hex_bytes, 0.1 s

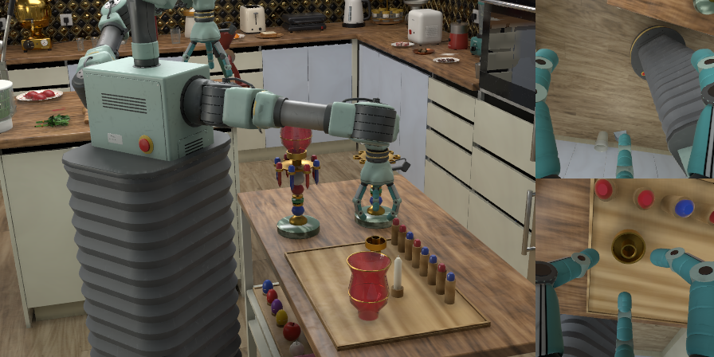R 264 755 1769, 0 100 0, -11 0 -99, 63, tips 0 -39 147, 34 20 147, -34 20 147. L -201 434 2173, 0 100 0, 83 0 -55, 142, tips 0 82 147, 71 -41 147, -71 -41 147. Base. Camera 883, -1 34 94, 100 4 0

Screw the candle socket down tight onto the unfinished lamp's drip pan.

8067FD87D7F68057B18C7800800800800800800800800800800800800800800800000800800800800800800800800800800800800
